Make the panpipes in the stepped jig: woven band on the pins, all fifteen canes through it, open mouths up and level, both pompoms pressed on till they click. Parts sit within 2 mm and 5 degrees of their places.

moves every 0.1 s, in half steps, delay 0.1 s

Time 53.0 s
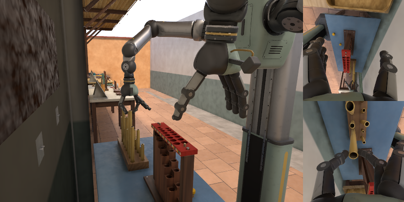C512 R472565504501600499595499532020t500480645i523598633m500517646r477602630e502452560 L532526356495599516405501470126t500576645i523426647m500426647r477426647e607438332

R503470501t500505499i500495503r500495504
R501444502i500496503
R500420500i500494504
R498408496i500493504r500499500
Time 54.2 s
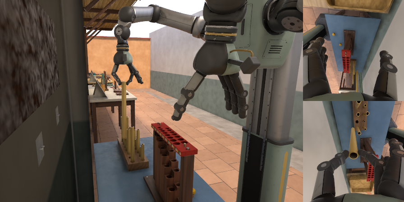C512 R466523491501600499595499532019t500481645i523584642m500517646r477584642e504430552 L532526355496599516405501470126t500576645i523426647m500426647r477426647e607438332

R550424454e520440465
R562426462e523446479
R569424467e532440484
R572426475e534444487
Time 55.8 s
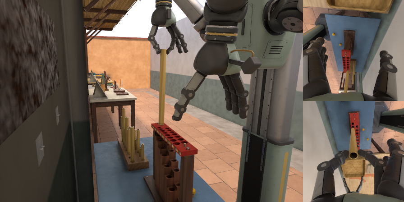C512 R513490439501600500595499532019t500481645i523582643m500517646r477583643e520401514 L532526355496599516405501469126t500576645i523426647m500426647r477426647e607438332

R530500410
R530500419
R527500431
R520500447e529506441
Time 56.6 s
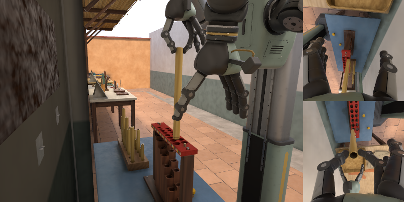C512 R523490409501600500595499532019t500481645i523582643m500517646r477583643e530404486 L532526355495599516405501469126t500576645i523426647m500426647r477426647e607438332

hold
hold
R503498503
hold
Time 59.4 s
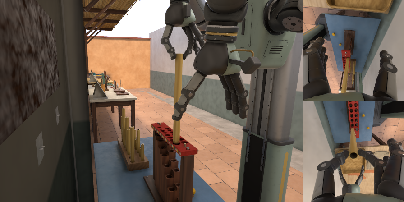C512 R523495409502600500595498532019t500481645i523582643m500517646r477583643e528406485 L532526355496599517405501470126t500576645i523426647m500426647r477426647e607438332

R502512505
R502514505498502501500
R502510504
R502502504500500500500
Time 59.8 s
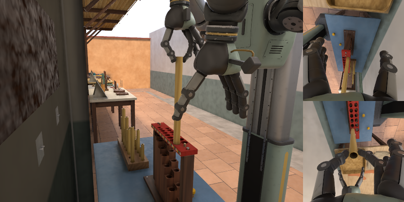C512 R523498409502600500595499531019t500481645i523582643m500517646r477583643e526408485 L532526355495599517405501470126t500576645i523426647m500426647r477426647e607438332

hold
hold
R503522503
R502550504
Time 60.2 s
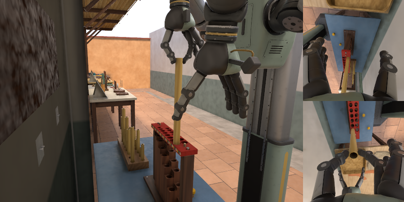C512 R523498409502600500595498531019t500481645i523582643m500517646r477583643e526408485 L532526355496599517405501470126t500576645i523426647m500426647r477426647e607438332

R501576502
R501594502
R502600504
R503600503
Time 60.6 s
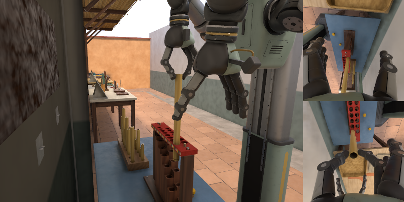C512 R523514409502600500595498531019t500481645i523582643m500517646r477583643e521416482 L532526355495599516405501469126t500576645i523426647m500426647r477426647e607438332

R503594503e486554478
R503590503e491552475
R502572504
R502554505
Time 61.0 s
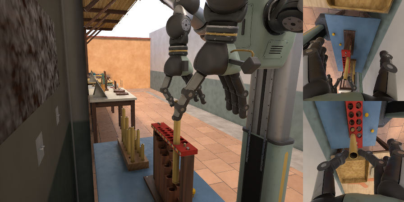C512 R523535409502600500595498532019t500481645i523582643m500517646r477583643e518428478 L532526355495599516405501469126t500576645i523426647m500426647r477426647e607438332

R502526504
R502506504
hold
hold
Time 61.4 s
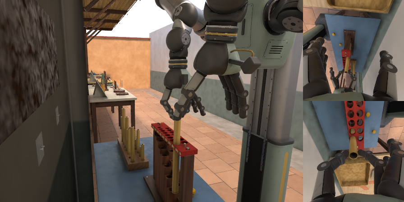C512 R523543409502600500595498532019t500481645i523582643m500517646r477583643e517433476 L532526355496599516405501469126t500576645i523426647m500426647r477426647e607438332

hold
hold
hold
R499498503
hold
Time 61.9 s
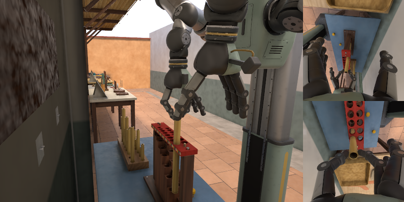C512 R523543409502600500595498532019t500481645i523582643m500517646r477583643e517433476 L532526355496599517405501470126t500576645i523426647m500426647r477426647e607438332

hold
hold
R503502503
R504504505
R502510505
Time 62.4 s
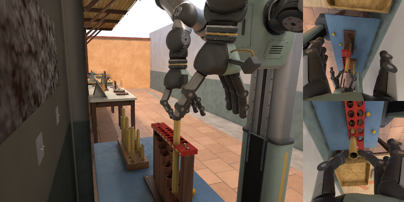C512 R523543409502600500595498532019t500481645i523582643m500517646r477583643e517433476 L532526355496599516405501470126t500576645i523426647m500426647r477426647e607438332

R502516504
R502522504
R502528504
R502532504
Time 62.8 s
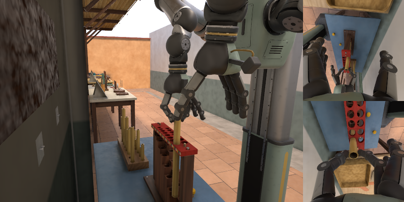C512 R523547409502600500595498532019t500481645i523582643m500517646r477583643e516436476 L532526355495599516405501470126t500576645i523426647m500426647r477426647e607438332

R501532502e494540492
R501532502e493540494
R502530504e497534493
R502524504e498528495
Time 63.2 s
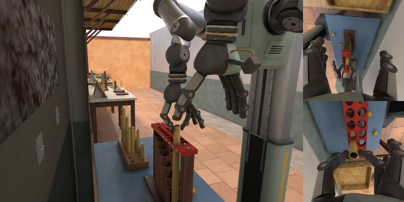C512 R523555409502600500595498532019t500481645i523582643m500517646r477583643e515443475 L532526355496599516405501469126t500576645i523426647m500426647r477426647e607438332

R502516504e497526497
R502508504
hold
hold
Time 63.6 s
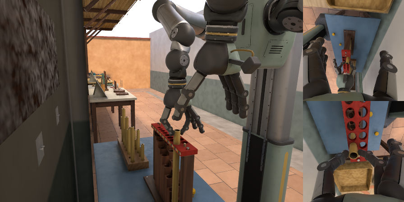C512 R523558409502600500595498532019t500481645i523582643m500517646r477583643e514447474 L532526355495599516405501470126t500576645i523426647m500426647r477426647e607438332

hold
hold
R502502504500498500500
R502508504
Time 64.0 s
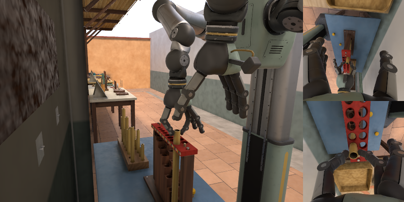C512 R523558409502600500595498532019t500481645i523582643m500517646r477583643e514447474 L532526355495599517405501470126t500576645i523426647m500426647r477426647e607438332

R502512504
R501516502
R501520502e500524496
R502512504e499520498
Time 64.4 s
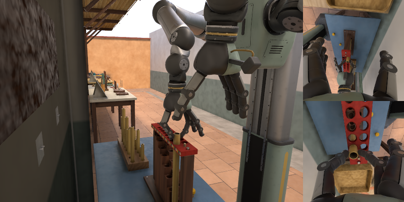C512 R523562409502600500595498533019t500481645i523582643m500517646r477583643e514451474 L532526355496599516405501469126t500576645i523426647m500426647r477426647e607438332

R502502504
R502498504
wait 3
Rt500502500m500496499
R502496504t500499500m500499500
R502494504m500501500
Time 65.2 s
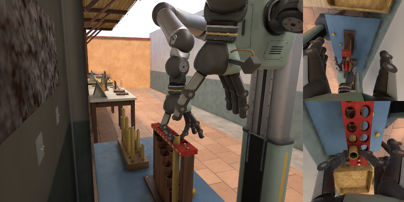C512 R523563409502600500595498533019t500481645i523582643m500517646r477583643e514451474 L532526355495599517405501470126t500576645i523426647m500426647r477426647e607438332

R502492504
R502482504t500499500m500501500
R502472504m500502500
R499458507500502500500t500495500i500501499m500505500r500501499
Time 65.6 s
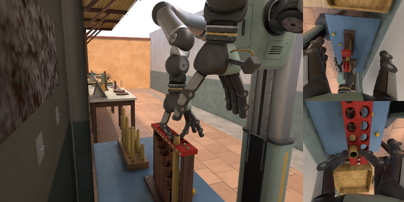C512 R523560409502600500595498533022t500479645i523582643m500519647r477583643e514449475 L532526355496599517405501470126t500576645i523426647m500426647r477426647e607438332

R494452516500506500500t500492500i500510494m500509500r500510494
R488466536500512500500i500515491r500513492
R477484556500518500500t500495500r500513492
R468496575500524500500t500497500i500509494r500511492
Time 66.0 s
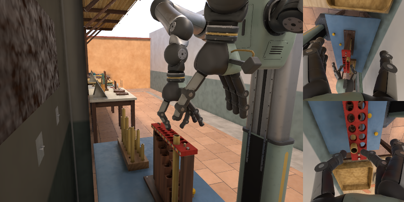C512 R521553413502600500596498528035t500473645i523590638m500526647r477590638e511445479 L532526355495599517405501470126t500576645i523426647m500426647r477426647e607438332

R462498591500530500500i500507494r500507494
R459500599500534500500r500504496e463496584
R459500599502534499500i500504497r500503498e468496586
R457498600502534499500r500504496e473500588
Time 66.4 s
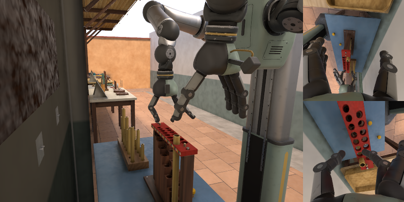C512 R513553431501600499600499507039t500471645i523600631m500528647r477599632e502444496 L532526355496599517405501470126t500576645i523426647m500426647r477426647e607438332

R459500599500534500500r500504496e480498592
R457500600500534500500r500502498
R457498600502534499500
R457498600502534499500
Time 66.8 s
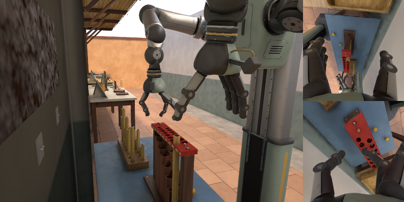C512 R503553452502600499598498481040t500471645i523603629m500528647r477603629e497443517 L532526355496599517405501469126t500576645i523426647m500426647r477426647e607438332

R457500600501532502500
R457500600501532502500e507498591
R459500599500532500500e513498584
R459502599500526500500e517500582
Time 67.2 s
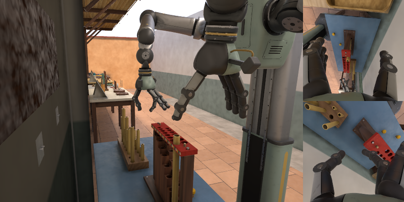C512 R493553473501600499590499457040t500471645i523603629m500528647r477603629e497443538 L532526355495599517405501470126t500576645i523426647m500426647r477426647e607438332

R457504600500518500500
R457506600502512499500
R459508599502508499500e523520571
R458508597e525524567
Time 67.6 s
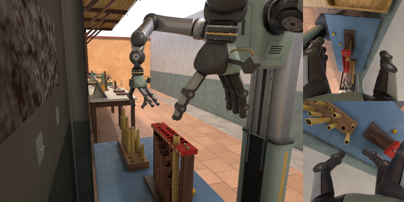C512 R482554497502600499582498443040t500471645i523602629m500528647r477603629e503445561 L532526356495599517405501470126t500576645i523426647m500426647r477426647e607438332

R459510599
R459510599501500502500e528526558
R459510599e527526551
R459512601
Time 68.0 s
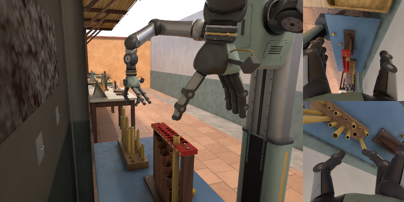C512 R473556515501600499582498442040t500471645i523602629m500528647r477603629e508449572 L532526356495599516405501470126t500576645i523426647m500426647r477426647e607438332

R459510599
R459510595
R461512594e513520519
R467520578e507524510
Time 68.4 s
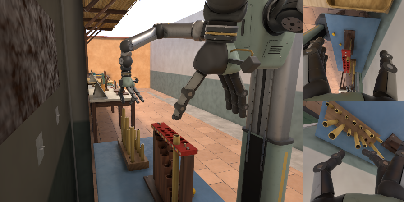C512 R463559536501600499582498442040t500471645i523602629m500528647r477603629e513453580 L532526356495599516405501470126t500576645i523426647m500426647r477426647e607438332

R478528558e499516503
R488528532e494514496
R497526512
R503518501
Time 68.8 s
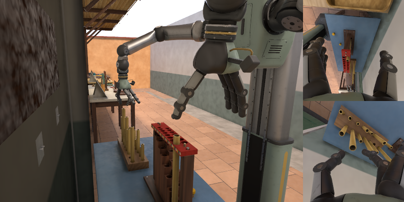C512 R457564549501600499582498442040t500471645i523602629m500528647r477603629e514456582 L532525356495599516405501470126t500576645i523426647m500426647r477426647e607438332

R501502497
hold
hold
R503498501
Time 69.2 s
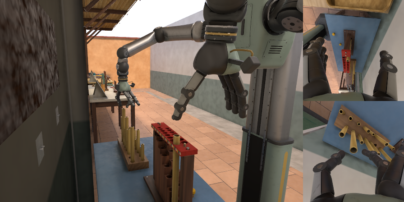C512 R457567550501600499582499442040t500471645i523602629m500528647r477603629e514458581 L532526356496599516405501470126t500576645i523426647m500426647r477426647e607438332

hold
R502498499
R504498498
R504498498
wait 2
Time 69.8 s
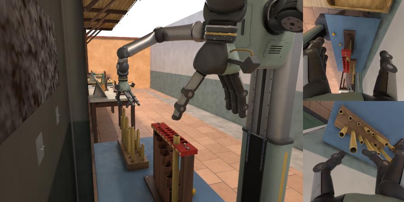C512 R457567549501600499582499442040t500471645i523602629m500528647r477603629e514458581 L532526356496599516405501470126t500576645i523426647m500426647r477426647e607438332

R501510497t500504500m500496500
R501524497t500507500m500493500
R501530497501500502500t500510500m500490500
R500526500t500503500m500498500
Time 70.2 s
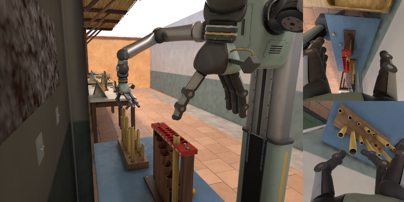C512 R457570549501600499582499442031t500474645i523602629m500524647r477603629e513459580 L532526356496599516405501469126t500576645i523426647m500426647r477426647e607438332

R503516501t500505499i500498501m500493498r500497503
Rt500501500i500500499m500498500r500500501
Rt500505500i500501499m500496500
Rt500501500m500501500
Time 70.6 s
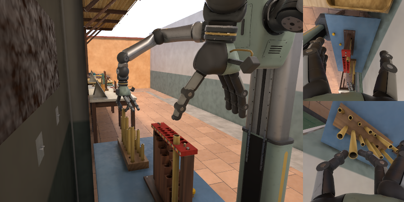C512 R457573549500600500582499442021t500479645i523601630m500518646r477602629e512461580 L532526356496599516405501470126t500576645i523426647m500426647r477426647e607438332

Rt500504499i500499502m500494498r500499501
R502496499t500505498i500494505m500492497r500496503
R502486499r500494505
R502470499i500493506r500493505
